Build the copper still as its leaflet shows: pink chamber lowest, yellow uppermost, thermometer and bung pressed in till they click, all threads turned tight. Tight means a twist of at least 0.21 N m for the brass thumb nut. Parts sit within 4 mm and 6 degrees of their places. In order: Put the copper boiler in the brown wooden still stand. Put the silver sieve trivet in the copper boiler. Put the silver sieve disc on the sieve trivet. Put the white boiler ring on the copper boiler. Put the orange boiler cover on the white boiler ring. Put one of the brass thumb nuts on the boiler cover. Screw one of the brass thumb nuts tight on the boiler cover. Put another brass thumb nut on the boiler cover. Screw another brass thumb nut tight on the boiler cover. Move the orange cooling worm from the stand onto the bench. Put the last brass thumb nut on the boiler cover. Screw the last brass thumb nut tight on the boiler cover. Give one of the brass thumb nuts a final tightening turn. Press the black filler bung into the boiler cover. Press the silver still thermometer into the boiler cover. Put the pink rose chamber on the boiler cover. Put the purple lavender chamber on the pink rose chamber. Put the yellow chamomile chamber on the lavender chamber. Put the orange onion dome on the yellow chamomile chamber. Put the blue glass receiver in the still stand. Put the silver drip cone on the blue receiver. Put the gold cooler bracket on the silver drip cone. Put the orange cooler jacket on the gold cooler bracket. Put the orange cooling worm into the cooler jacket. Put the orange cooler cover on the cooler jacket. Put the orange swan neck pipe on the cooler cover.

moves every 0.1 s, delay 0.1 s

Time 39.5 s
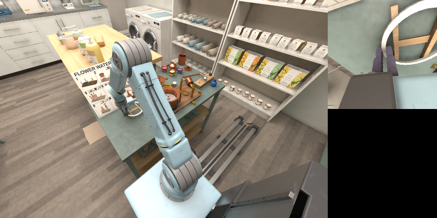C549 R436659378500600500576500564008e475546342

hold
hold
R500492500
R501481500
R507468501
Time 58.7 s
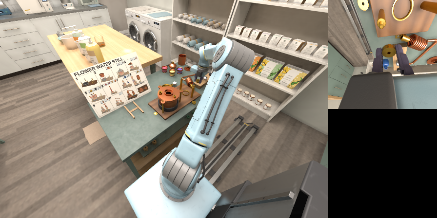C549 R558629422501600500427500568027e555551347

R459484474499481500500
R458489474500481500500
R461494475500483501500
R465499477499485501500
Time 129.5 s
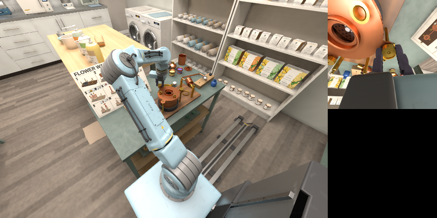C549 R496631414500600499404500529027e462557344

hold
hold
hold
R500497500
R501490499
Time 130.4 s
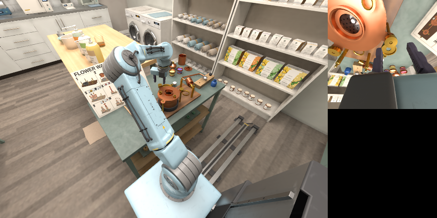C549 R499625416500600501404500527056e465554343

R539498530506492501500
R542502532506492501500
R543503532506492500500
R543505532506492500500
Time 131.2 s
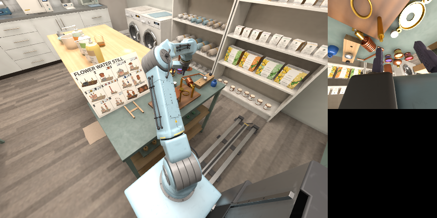C549 R535627443497599516400496504063e492562364

R540514531506492499500
R539518530507492500500
R535524527507492499500
R530529523506492499500
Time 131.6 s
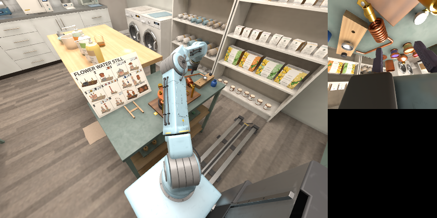C549 R553634456495597525400498491063e510572373

R520529516505494499500
R510524508504496499500
R501514503
R500506501501499500500
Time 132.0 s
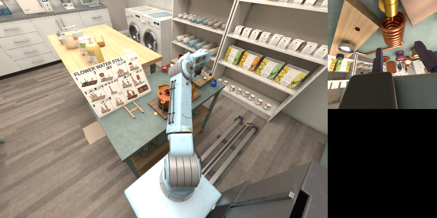C549 R560645461495595530401500483063e520582378

hold
hold
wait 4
R500508501502501500500
R500517501503501500500
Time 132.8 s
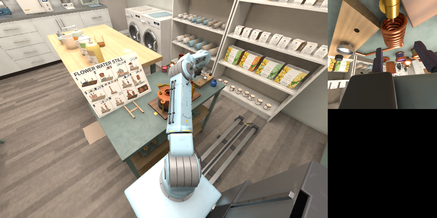C549 R560646462494595531401500483063e520582378

R500523500
R500523500501500500500
R498519500
R497512499
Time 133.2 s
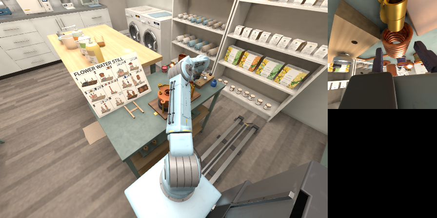C549 R560654462495594534401500484063e519585379

R498505500
hold
hold
R500500500500500500460
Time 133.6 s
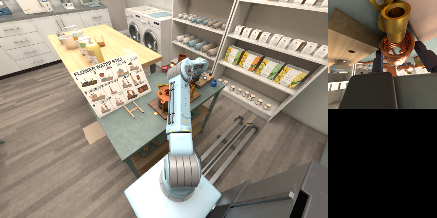C549 R559658462495594534401500484063e518586379

R500500500500500500460
R500500500500500500460
R500500500500500500460
R500500500500500500490
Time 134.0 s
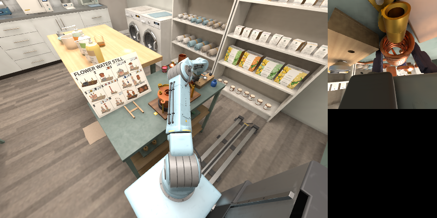C549 R559658462495594534401500484054e518586379

R500500500500500500490
R500500500500500500490
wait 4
R500491500
R500481499500499500500
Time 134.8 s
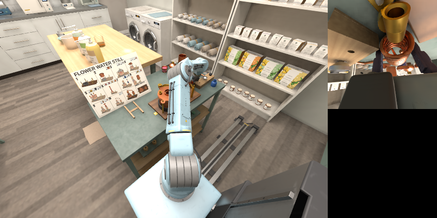C549 R559658462495594534401500484054e518586379

R498466497499496500500
R495455495498492499500
R489451489498490499500
R483454483498489499500e487468485
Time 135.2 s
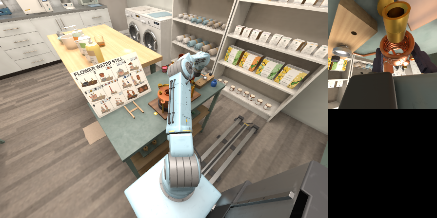C549 R558644461493594532403501477054e518579377

R477459477498488499500e480465481
R472465471498488499500
R468471467498488499500
R465476465498488500500
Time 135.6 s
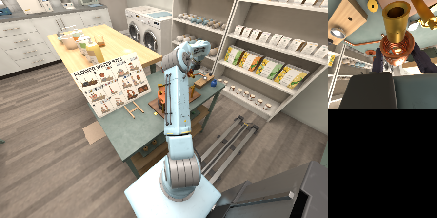C549 R549627451490595529408502461054e511564368

R464482463498488500500
R463486461498488500500
R462490461498488500500
R462493461498488500500
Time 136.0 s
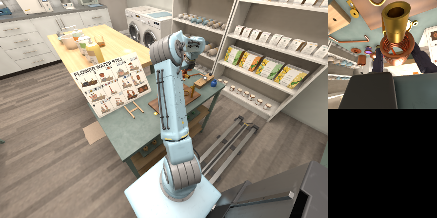C549 R533619435486596525417502445054e501548354

R461495461498488500500
R461496460499488500500
R461498460499487501500
R462499460498487501500
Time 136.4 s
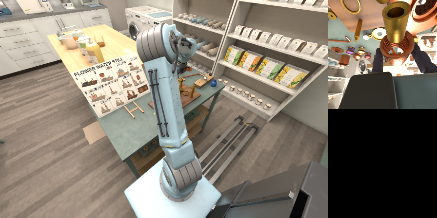C549 R519616421483596521427501432054e494537339

R462501461498488500500
R461502461499488501500
R462504461499488501500
R463506462499488501500
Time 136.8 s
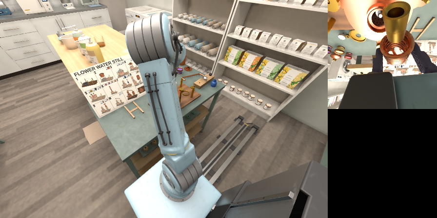C549 R500617401478596515443500418054e493529324

R463508462500488501500
R463509462500488501500
R463512462499488502500
R464516463499488502500
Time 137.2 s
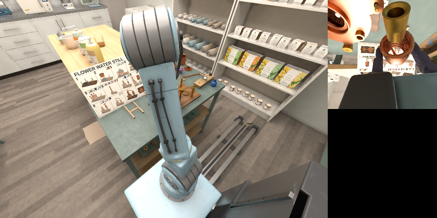C549 R483620385475596511459500409054e493524312

R466521465500488501500
R468525467500488501500
R471532470500488502500
R475538474501488503500
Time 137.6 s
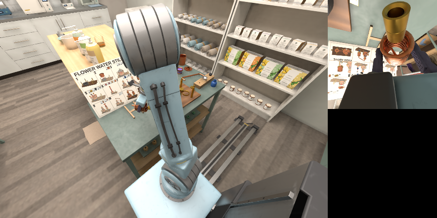C549 R468630369471596506476499403054e492523308

R482543481501488502500
R488544487500489502500
R494538494500492502500
R498529498500495501500
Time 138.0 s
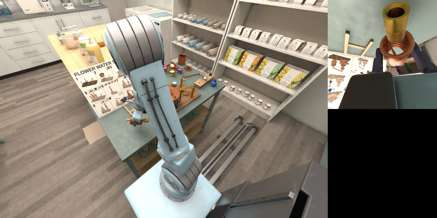C549 R459648360467595502494500400054e483529318

R500519499500497501500
R501512499
R501505500
hold
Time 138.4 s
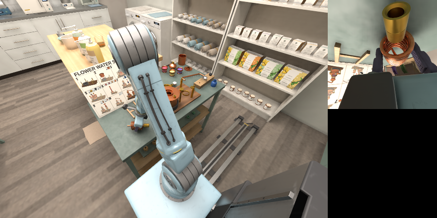C549 R459658359466594500499500400054e480534327

hold
R500502500500500499510
hold
hold
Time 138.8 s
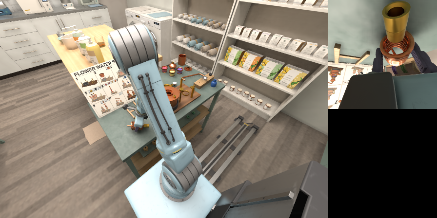C549 R459658359466594500499499400055e480534327

hold
R500498501
R500492502
R500484502501500500474
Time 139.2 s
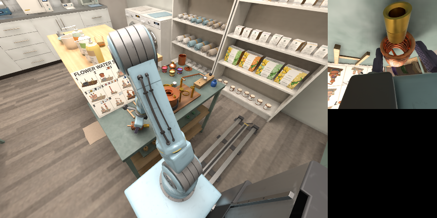C549 R459658359466594500499499400064e480535327

R500476501
R501469501500499500500
R504461504501495499500
R510456510503492497500
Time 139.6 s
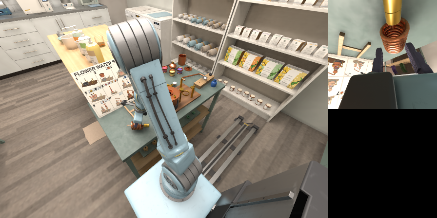C549 R459648360466594500500500400040e484529319

R519458518503491496500
R526464525503491496500
R531472530503490497500
R535478533503490497500
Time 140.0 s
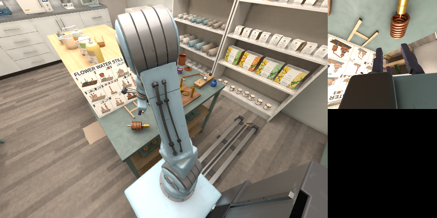C549 R467630367471596500513504401038e493524310

R536485536503490496500
R537488537503490496500
R538491537502490496500
R538494537502490496500
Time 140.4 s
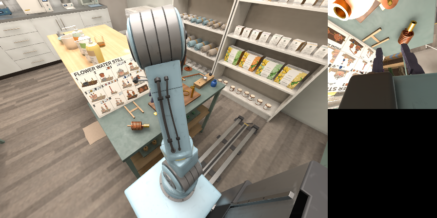C549 R482622382476597500529507404038e496525316

R538497537503490496500
R538498537503490497500
R538499537502490497500
R539500537502490496500
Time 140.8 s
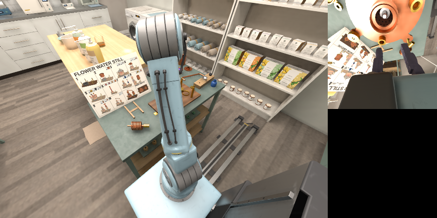C549 R499620399481598500544509410038e498530328

R538502536502490496500
R538503537502490496500
R538505537502490496500
R539506537502490497500
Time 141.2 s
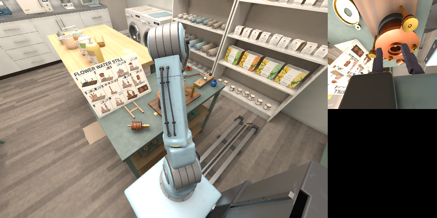C549 R516620415486599499558508419038e503538343

R538508537502490497500
R538511536501490496500
R536515535501490496500
R535519535502490497500
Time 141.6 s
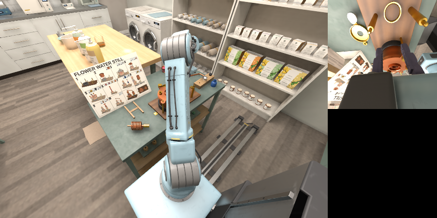C549 R531623429491600500569506428038e511550357

R533525532501490497500
R530531529501490496500
R523538523501490496500
R515539515501491497500
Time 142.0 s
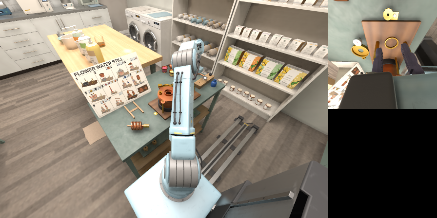C549 R548635445497600499581502441038e522567370

R508531508501493498500
R503521504501496498500
R500511501
hold
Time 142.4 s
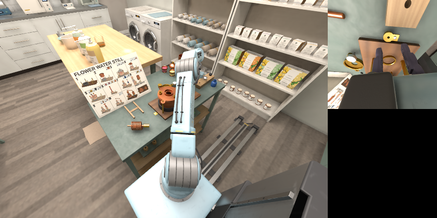C549 R553647449500600500586500450038e525577375

R500500500500500500500
hold
R500500500
hold
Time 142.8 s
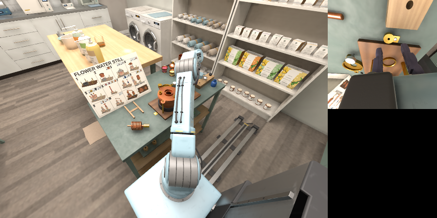C549 R553649449500600500587500450038e525577375

hold
R500508500
R501517500
R501524500500501501500
R501524500
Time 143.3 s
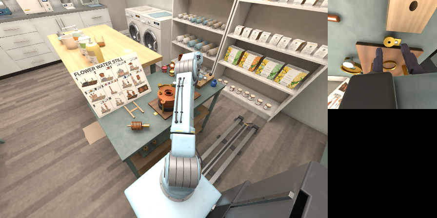C549 R553654449500600500587500450038e525579376

R501519500500501500500
R502512499
R502505499
hold
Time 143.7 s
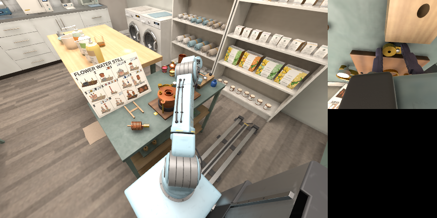C549 R554661449500600500586500449038e526582377

hold
R499500500500500500462
hold
R500500500
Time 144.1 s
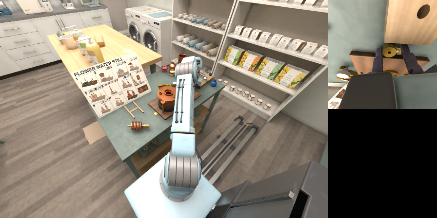C549 R553662449500600500586500449035e526583377

hold
hold
hold
hold
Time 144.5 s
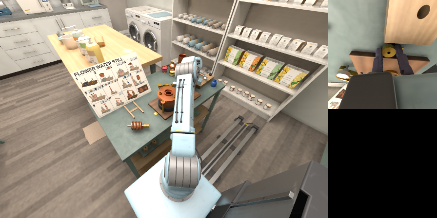C549 R553662449500600500586500449026e526583377

hold
R500492499500495500500
R499483499500488500500
R498470496500476500500
R495462493500465500500
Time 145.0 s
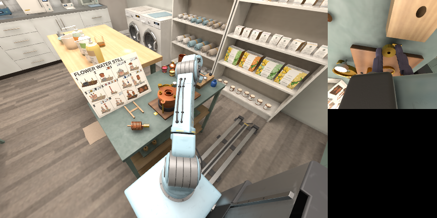C549 R553656449500600500592500461026e526580376

R491459487501459500500
R487462482500457499500
R482465476500456499500
R479471472500456500500
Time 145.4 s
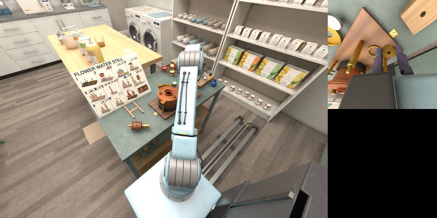C549 R549641444500600500599500515026e526566369

R477475469500456500500
R476479467500456500500
R474483466500456500500
R474487465500456499500
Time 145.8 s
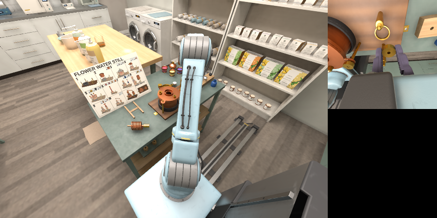C549 R538629428500600501561500579026e525548355

R473490464500456499500
R473491464499456500500
R474492464499457500500
R473493464500457500500
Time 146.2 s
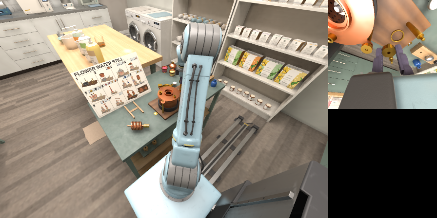C549 R526625413500600500498500600026e524537342

R472494464500456500500
R473495464500456500500
R473496464500456500500
R473497463500457500500
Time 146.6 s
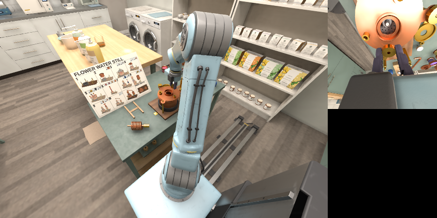C549 R514622396500600501435500576026e523529329

R474501466499460500500
R477504470499463500500
R484507480500473500500
R491507489500483500500
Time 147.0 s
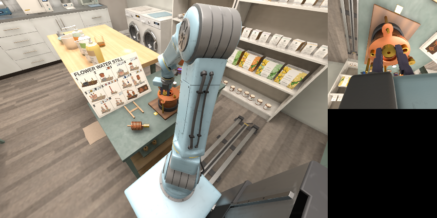C549 R503623382500600500404500527026e521524319

R497505496499491501500
R499502499
hold
hold
